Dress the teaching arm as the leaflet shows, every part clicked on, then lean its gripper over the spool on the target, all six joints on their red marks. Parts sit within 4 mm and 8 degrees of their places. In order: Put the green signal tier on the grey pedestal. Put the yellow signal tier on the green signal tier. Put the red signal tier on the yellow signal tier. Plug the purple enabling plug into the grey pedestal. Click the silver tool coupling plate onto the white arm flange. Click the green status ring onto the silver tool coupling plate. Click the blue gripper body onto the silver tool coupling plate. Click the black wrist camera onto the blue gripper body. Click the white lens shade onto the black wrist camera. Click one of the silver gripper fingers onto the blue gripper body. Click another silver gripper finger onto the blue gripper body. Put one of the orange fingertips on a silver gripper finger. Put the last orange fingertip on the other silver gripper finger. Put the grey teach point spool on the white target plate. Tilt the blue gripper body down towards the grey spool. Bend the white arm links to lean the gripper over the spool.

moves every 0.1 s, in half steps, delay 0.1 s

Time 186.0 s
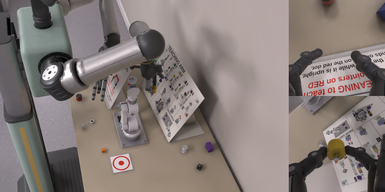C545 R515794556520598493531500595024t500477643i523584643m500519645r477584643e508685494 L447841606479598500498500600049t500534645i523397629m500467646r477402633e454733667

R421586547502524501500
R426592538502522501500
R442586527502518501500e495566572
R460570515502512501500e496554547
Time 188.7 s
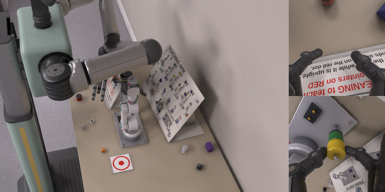C545 R494833569517598490551500586024t500477643i523584643m500519645r477584643e509718525 L447842606479598500498500600049t500534645i523397629m500467646r477402633e454733667

R499508498
R501514498
R501520498
R501524498
R501524498
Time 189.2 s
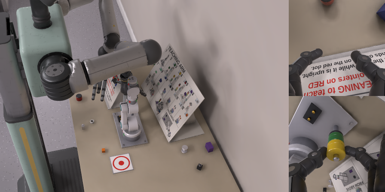C545 R494833569518598490551500586024t500477643i523584643m500519644r477584643e509718525 L447841605479598500498500600049t500534645i523397629m500467646r477402633e454733667

hold
hold
hold
R499512498
R499504498
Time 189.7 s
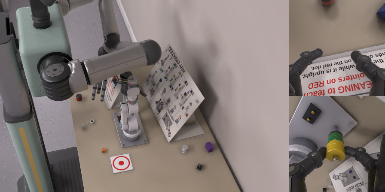C545 R494834569518598490551500586024t500476643i523584643m500518643r477584643e509719525 L447842605479598500498500600049t500534645i523397629m500467646r477402633e454733667

R501498498
R499492498e501490498
R499490498e497488503
hold
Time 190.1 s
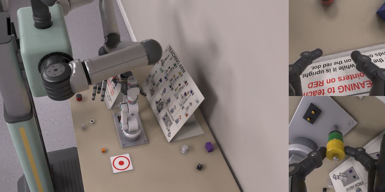C545 R494833569517598490551500586024t500476643i523584643m500518644r477584643e509718525 L447842606479598500498500600049t500534645i523397629m500467646r477402633e454733667

hold
hold
R499496498t500527488i500504498m500463479r500504498
R499498498t500510497i500501499m500486495r500501499
Rt500499500i500499500m500499500r500499500
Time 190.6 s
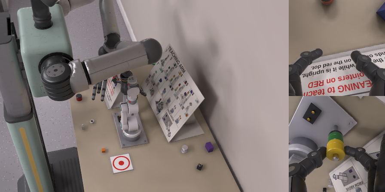C545 R494833569518598490551500586024t500476644i523584643m500518644r477584643e509717525 L447841606479598500498500600049t500534645i523397629m500467646r477402633e454733667

Ri500499501m500501500r500499501
R501500498
R499496498t500500499
R499476498t500497500i500502499m500504500r500502499
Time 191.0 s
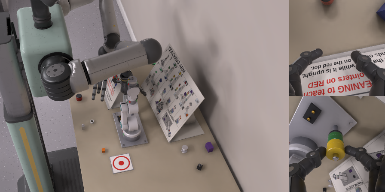C545 R494833569518598490551500586029t500473644i523585643m500520645r477585643e509717525 L447841606479598500498500600049t500534645i523397629m500467646r477402633e454733667

R503448497t500497500i500503498m500504500r500503498
R521418492501498498500t500497500
R544400484499494498500i500507495m500503501r500507495
R565400469498490499500t500499501i500510493m500503502r500510493e507424433
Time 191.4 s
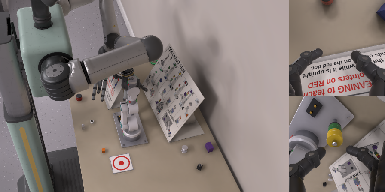C545 R496822568518598490550499587035t500471644i523586642m500524645r477586642e510710521 L447841606479598500498500600049t500534645i523397629m500467646r477402633e454733667

R576410456498488499500i500514489m500503502r500515489e504428422
R581418445499486498500m500503501e503438413
R580428434499484496500r500507494e500450408
R581436424499484496500i500505496r500504496e496458401
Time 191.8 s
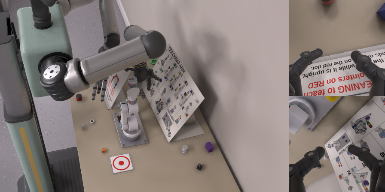C545 R512802560520598491542500591040t500470645i523594636m500527647r477597634e511694505 L447841606479598500498500600049t500534645i523397629m500467646r477402633e454733667

R580446415497482497500i500504497r500503497e492468400
R577456408497480495500r500503497e489478397
R574464405499480496500i500504497e485486395
R573474401499478496500i500504496e481496396
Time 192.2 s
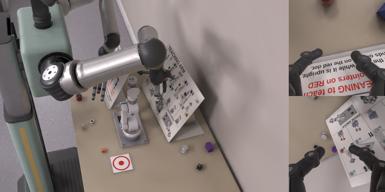C545 R530790542524597493529500596041t500470645i523598634m500528647r477601630e509686482 L447841606479598500498500600049t500534645i523397629m500467646r477402633e454733667

R574484399498476493500i500504496e478506399
R574494399498476493500e476516405
R577502402500476494500e480536406
R580514405500474494500e486566408
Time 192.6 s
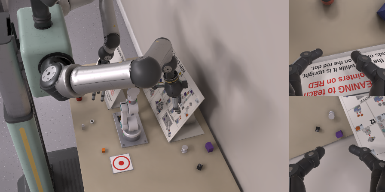C545 R547787520529596497512500599041t500470645i523598633m500528647r477602629e504687458 L447841605479598500498500600049t500534645i523397629m500467646r477402633e454733667

R584526408500474494500e488574421
R589536418500474494500e491570445
R593542432500474492500
R598552452500476492500
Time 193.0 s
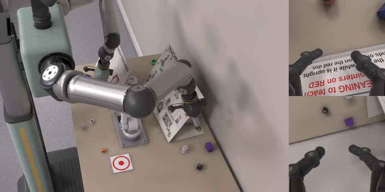C545 R566792500532595503492499600041t500470645i523598633m500528647r477602629e500701441 L447841605479598500498500600049t500534645i523397629m500467646r477402633e454733667

R600554471500478492500e527550523
R588550491500482494500
R569542506501486496500
R548528514501490496500
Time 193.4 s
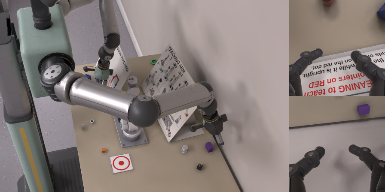C545 R587804491535593508477500597041t500470645i523598633m500528647r477602629e504711444 L447841605479598500498500600049t500534645i523397629m500467646r477402633e454733667

R527518514501494496500
R510506509
R501500504
hold
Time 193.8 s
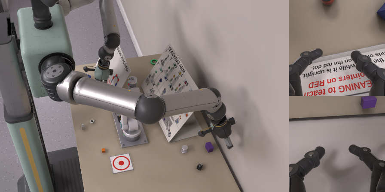C545 R595809493536593511472500596041t500470645i523598633m500528647r477602629e508715450 L447841605479598500498500600049t500534645i523397629m500467646r477402633e454733667

hold
hold
hold
R497498503
R496496505
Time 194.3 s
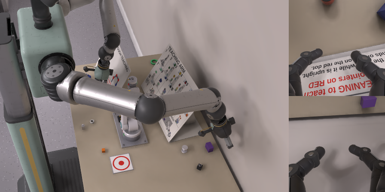C545 R595809493536593511472500596041t500470645i523598633m500528647r477602629e508715450 L447841605479598500498500600049t500534645i523397629m500467646r477402633e454733667

hold
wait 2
Rt500499500i500502498m500501500
Rt500491503i500497502m500509502r500495504
Rt500475504i500489507m500521503r500485511
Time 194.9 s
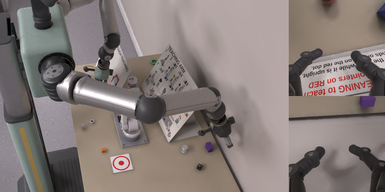C545 R595809494536593511472500596041t500470645i523597634m500529647r477602629e508715450 L447841605479598500498500600049t500534645i523397629m500467646r477402633e454733667

Rt500464502i500482510m500536501r500477515
Rt500462497i500486507m500535498r500477513
Rt500473496i500493503m500522497r500484508
Ri500500499m500513497
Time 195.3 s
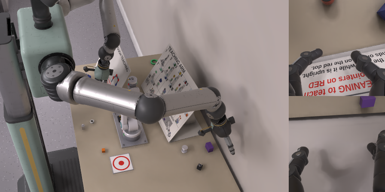C545 R595809494536593511472500596113t500434648i523576648m500566649r477579644e508715450 L447841605479598500498500600049t500534645i523397629m500467646r477402633e454733667

hold
Rt500498499i500504497
Ri500505497 B498500500
B488500500
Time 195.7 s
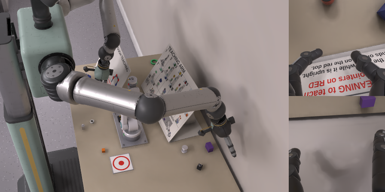C545 R595809494536593511472500596126t500425645i523572649m500574646r477574646e508715450 L447841605479598500498500600049t500534645i523397629m500467646r477402633e454733667

B472500499
B458500498
B451500498
B453500499
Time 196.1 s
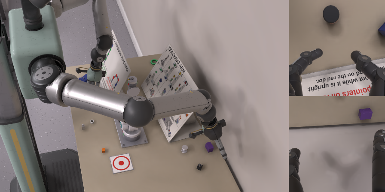C545 R582809490536593511472500596126t500425645i523572649m500574646r477574646e497715446 L435841601478598500498500600049t500534645i523397629m500467646r477402633e444733664

B462500499
B478500499
hold
R505504504
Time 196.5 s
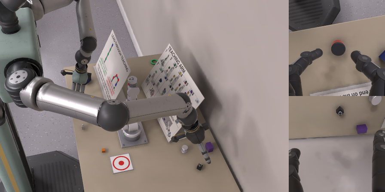C545 R567808485536592511472499596126t500425645i523572649m500574646r477574646e482715442 L421841597479598500499499600049t500534645i523397629m500467646r477402633e429733659

hold
hold
hold
hold
